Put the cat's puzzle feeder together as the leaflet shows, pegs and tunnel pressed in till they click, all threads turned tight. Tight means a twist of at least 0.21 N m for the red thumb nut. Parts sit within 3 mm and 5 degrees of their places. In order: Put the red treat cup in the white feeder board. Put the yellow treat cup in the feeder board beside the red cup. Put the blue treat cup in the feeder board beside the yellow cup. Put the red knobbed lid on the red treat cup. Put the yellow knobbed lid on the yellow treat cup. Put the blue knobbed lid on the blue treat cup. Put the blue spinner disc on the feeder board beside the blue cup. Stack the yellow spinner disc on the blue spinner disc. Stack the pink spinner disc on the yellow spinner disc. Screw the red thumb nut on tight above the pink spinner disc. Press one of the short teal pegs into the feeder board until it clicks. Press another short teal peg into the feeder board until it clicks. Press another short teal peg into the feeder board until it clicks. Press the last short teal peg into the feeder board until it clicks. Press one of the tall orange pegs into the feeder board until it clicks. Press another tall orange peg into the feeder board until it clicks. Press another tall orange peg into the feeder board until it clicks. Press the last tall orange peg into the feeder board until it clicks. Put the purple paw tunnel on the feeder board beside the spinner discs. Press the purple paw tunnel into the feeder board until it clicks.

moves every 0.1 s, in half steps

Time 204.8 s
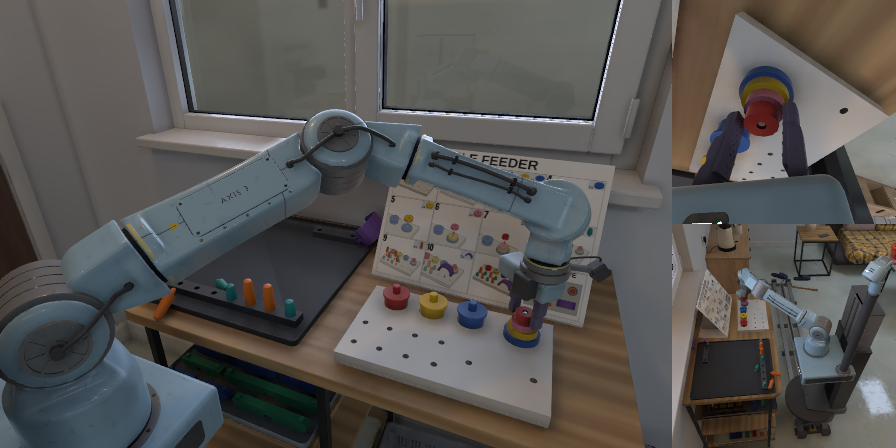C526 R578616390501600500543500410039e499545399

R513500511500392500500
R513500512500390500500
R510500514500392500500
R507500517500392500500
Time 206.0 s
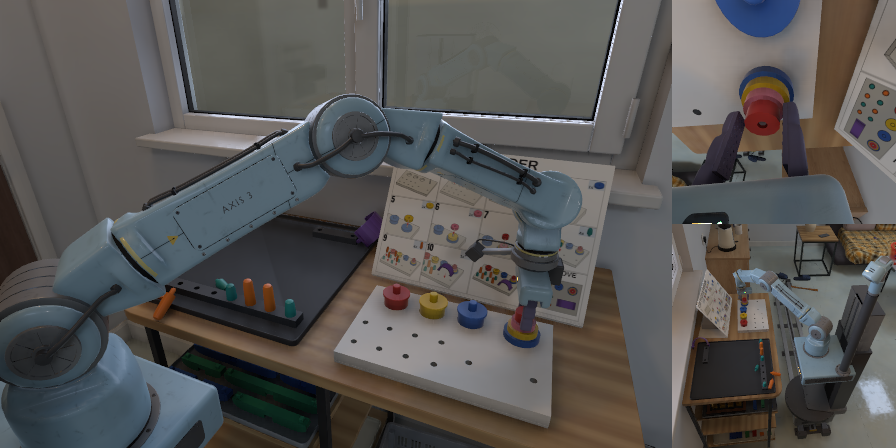C526 R577616398501600500519500598039e502536386

R483500501500392500500
R482500498498390499500
R483500495498390499500
R484498491500394500500
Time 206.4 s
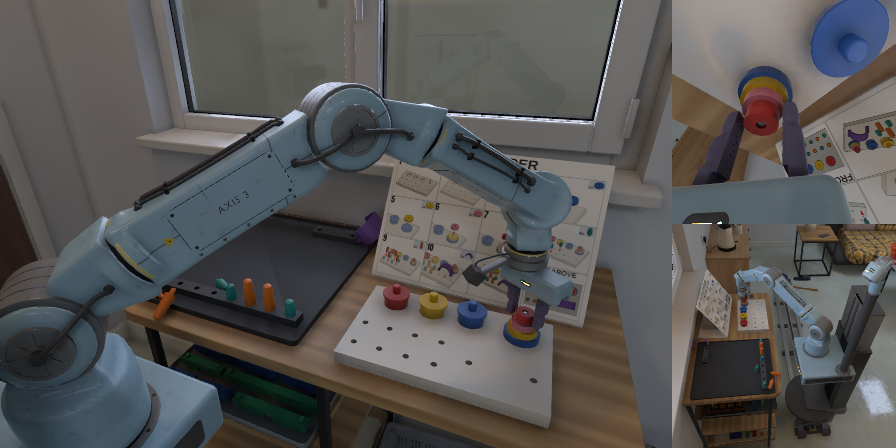C526 R573616398501600499439501580039e502531380

R489500488500404500500
R492500491500424500500
R498500493500452500500
R506500494500482500461
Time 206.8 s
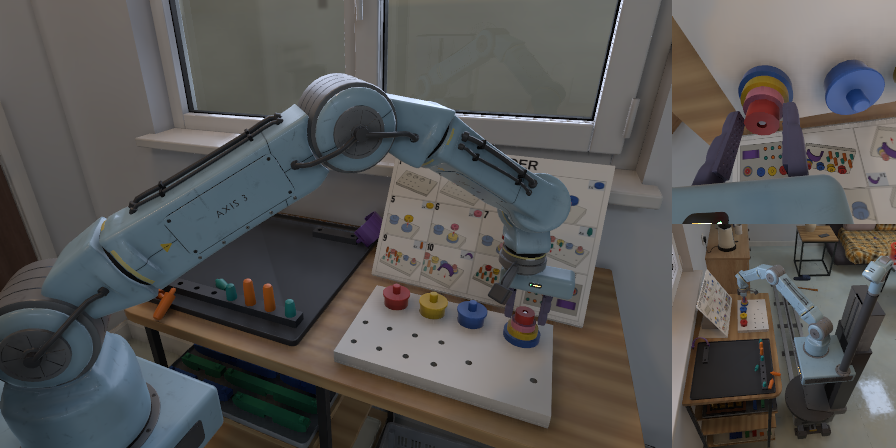C526 R572616396501600499409501542039e503528374

R508500496
hold
hold
hold
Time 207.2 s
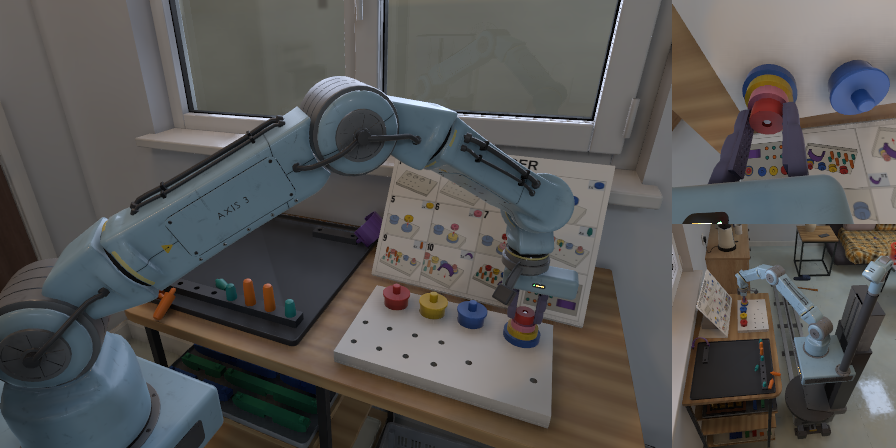C526 R573616395501600499409501542028e503529374

hold
hold
hold
R501500503500530500500
R503500505500564500500
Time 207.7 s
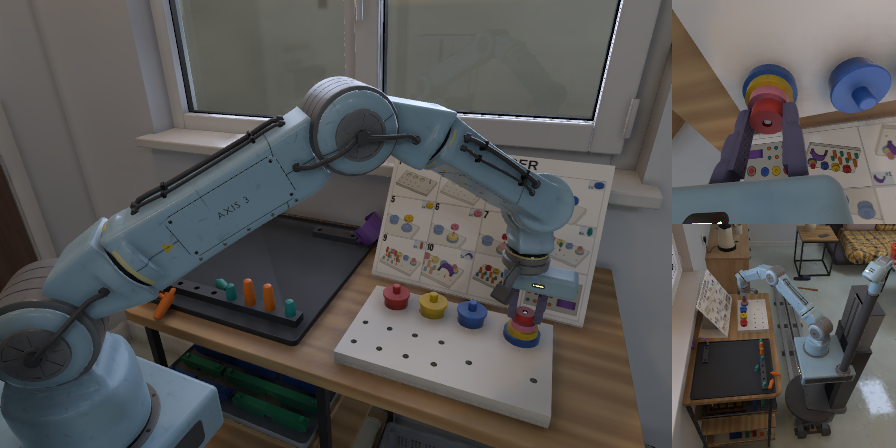C526 R573616396501600499414501550028e503529375

R506500506500586500500
R508500507500602500500
R511500506500608500500
R511500504500610500500
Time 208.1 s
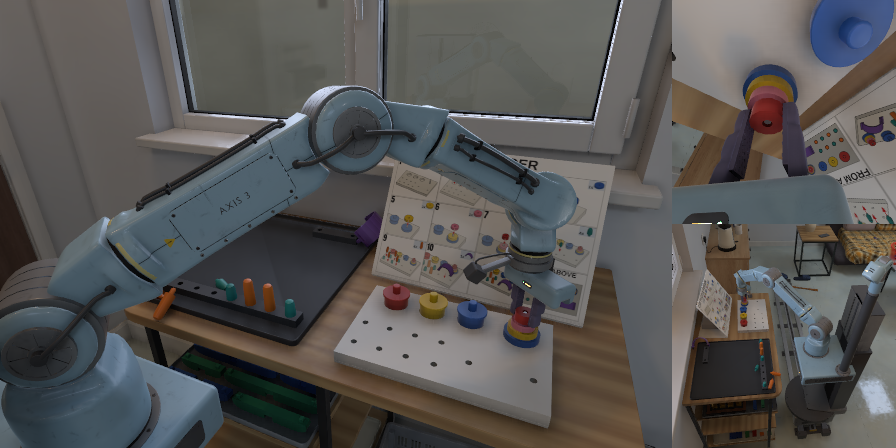C526 R575616397501600499469501595028e502532381

R513500500500610500500
R511500497500610500500
R510502495500608500500
R511502493500606500500
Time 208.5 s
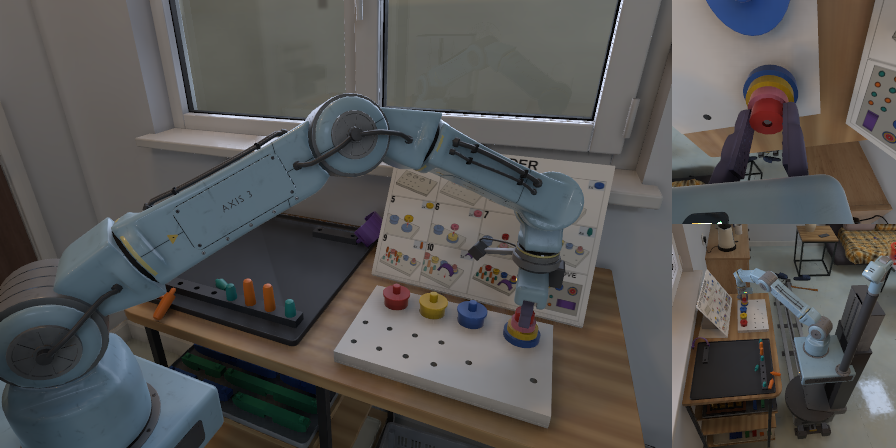C526 R578616397501600499549500587028e502536387

R509502492500608500500
R506502489500608500500
R504502489500608500500
R502502488500604500500
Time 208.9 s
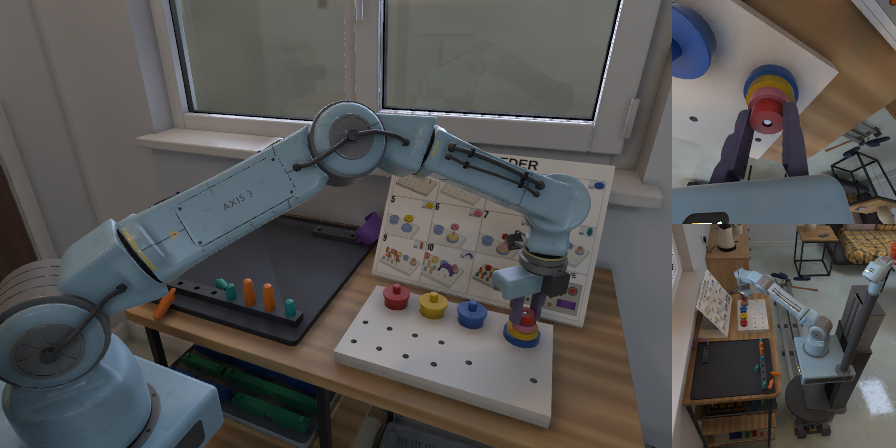C526 R579616395501600499595500532028e502540391

R499502489500592500500
R499502491500574500500
R498502493500562500500
R497502495500556500500
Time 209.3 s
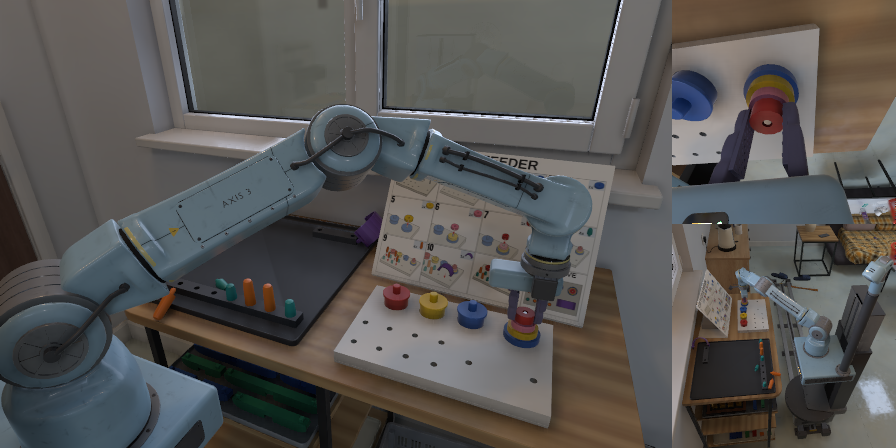C526 R579616392501600499593499462028e501542394

R497502495500552500500
R497502495500552500500
R497502497500552500500
R497502497500552500500
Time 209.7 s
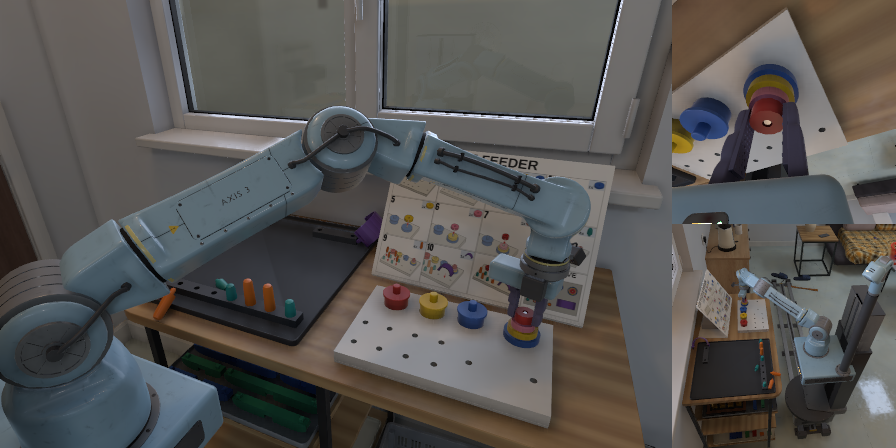C526 R578616391501600499571499429028e500543397

R497502497500552500500
R497502497500552500500
R497502497500554500500
R496502499500552500500e492512518
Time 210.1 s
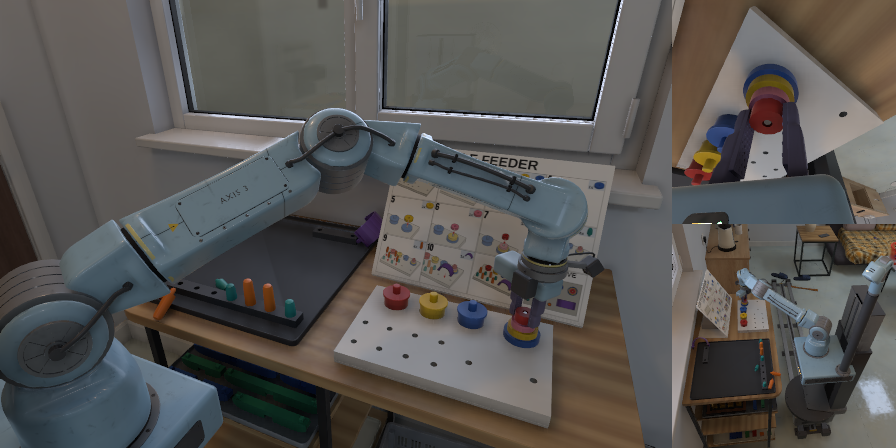C526 R577616391500600499539499408028e499544400

R502500501500490500500
hold
hold
hold
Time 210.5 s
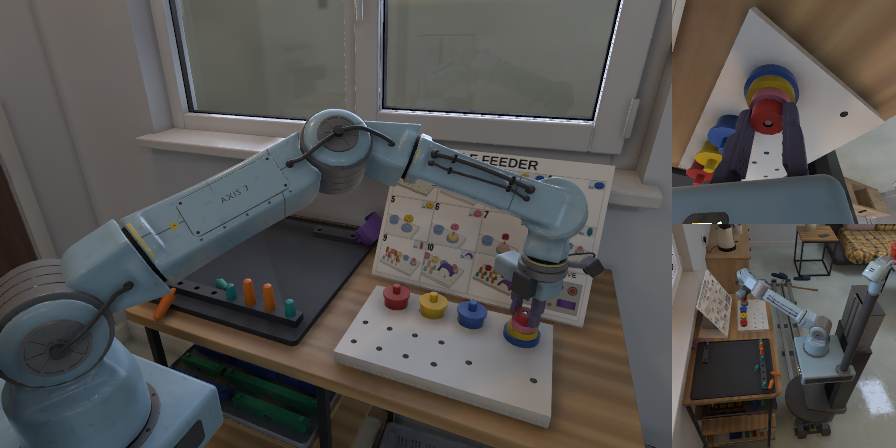C526 R577616391500600499542499409027e499545400

hold
R499500497500512500500
R499500497500522500500
R497500497500528500500
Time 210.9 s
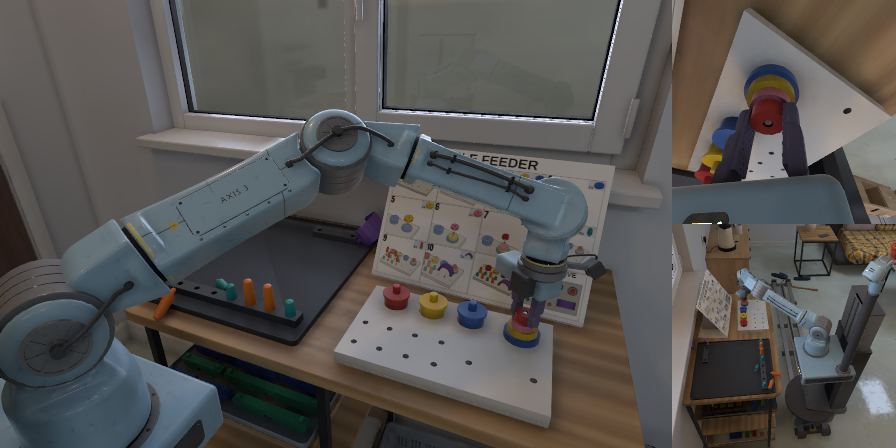C526 R577616391500600499536499407027e498545400

R497500497500528500500
R499500497500520500500
hold
hold
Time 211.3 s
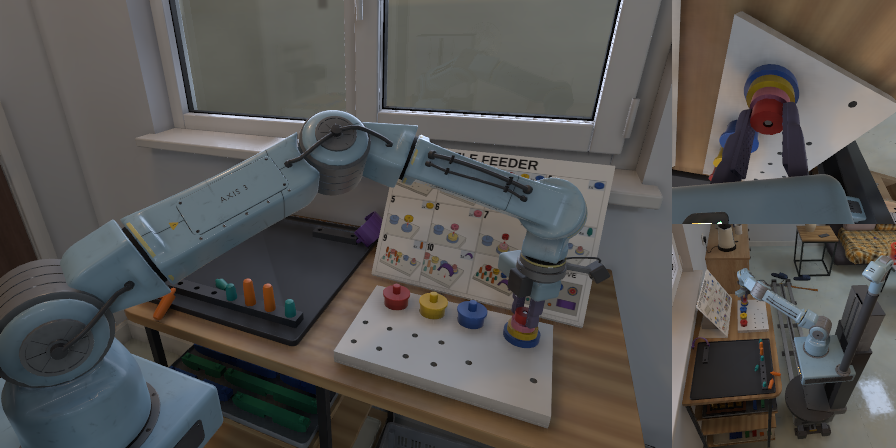C526 R577616391500600499526499403027e498545401

R501500498500506500511
hold
hold
hold
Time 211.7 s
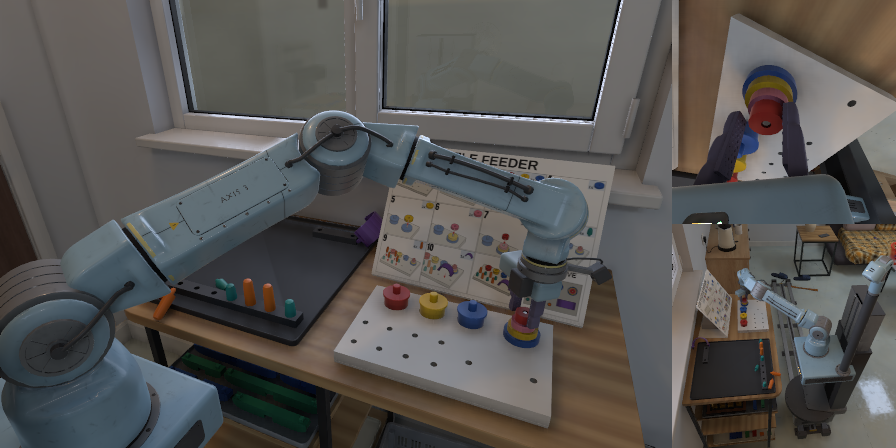C526 R577616390500600499524499403038e498545401

hold
R499498497
R499492496
R499480497500498500500
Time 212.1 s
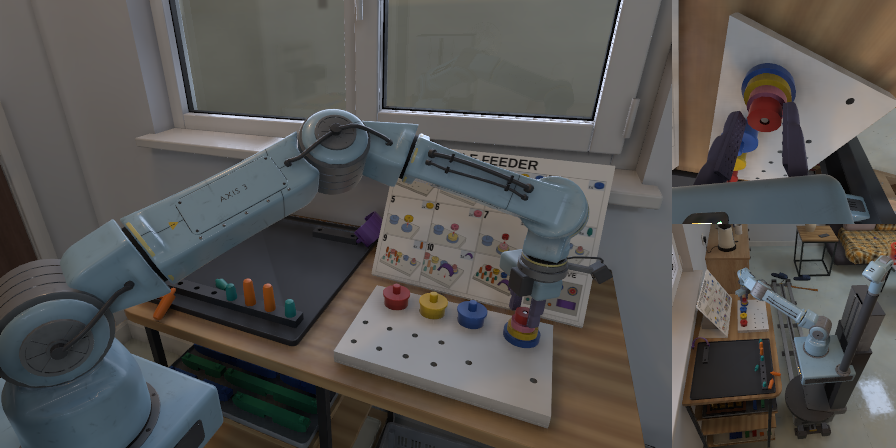C526 R577616390500600499523499403038e498545401

R496470501500494500500
R482472505500480500500
R465480510500462500500
R453488515500448500500
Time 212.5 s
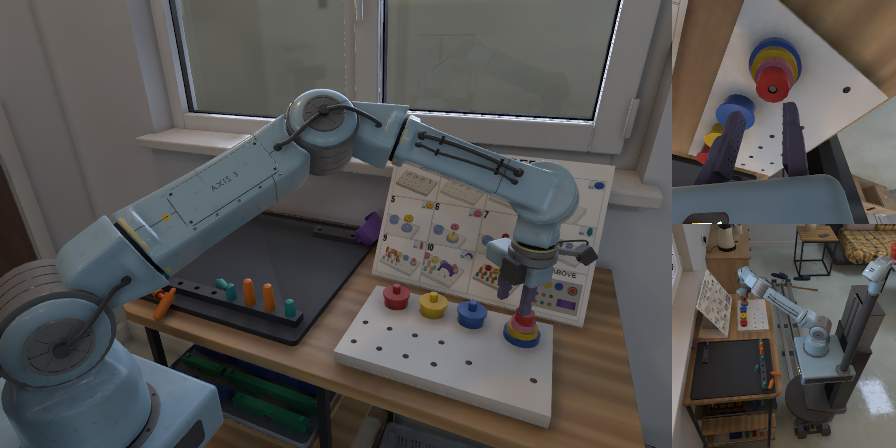C526 R571610391501600500543499410038e494538402

R448492513500440500500
R445494514498438499500
R443496515497438501494
R445496514499440502500
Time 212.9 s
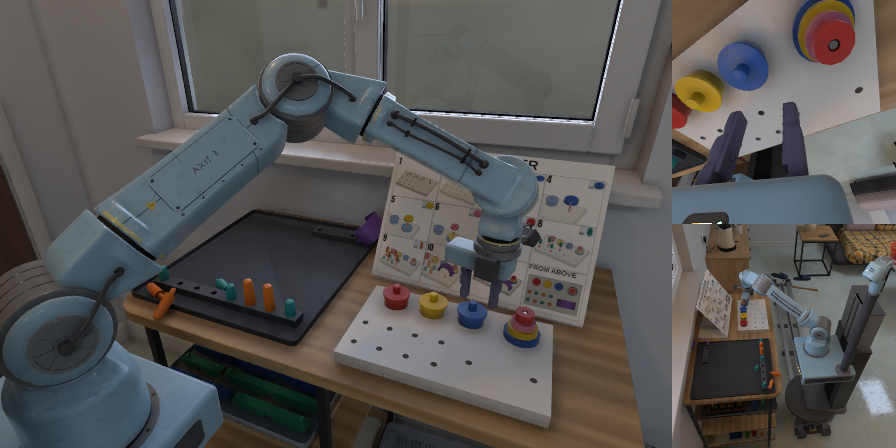C526 R561609394501600499576499435038e486526404

R445496514500440500500
R443496513500438500500
R445498514499438502500
R445498514499438502500
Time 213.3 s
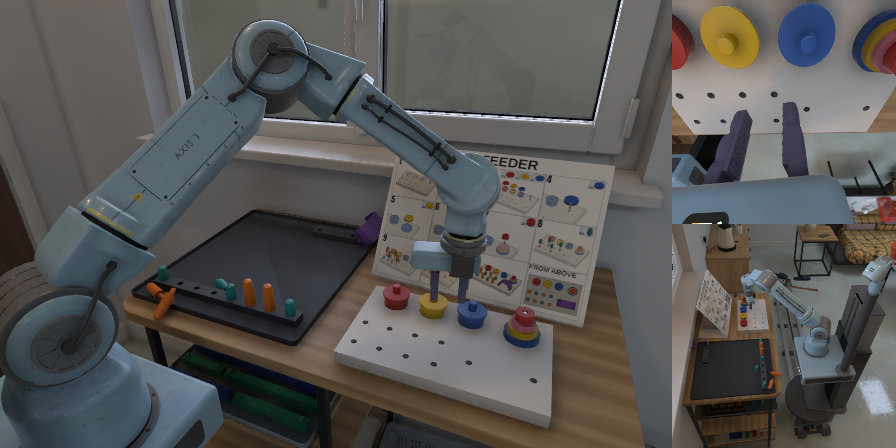C526 R547608397501600499599499484032e478516403

R445498514499440502500
R445498516499438502500
R445500514500440500500
R445500514500440500500
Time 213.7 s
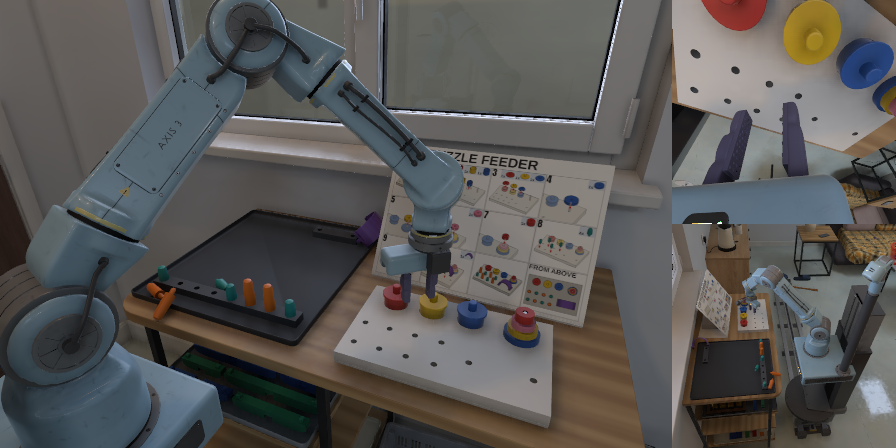C526 R536608400501600499597499525032e471507399

R443500515499438502500
R445500514499438502500
R445500514500440500500
R445500514500440500500
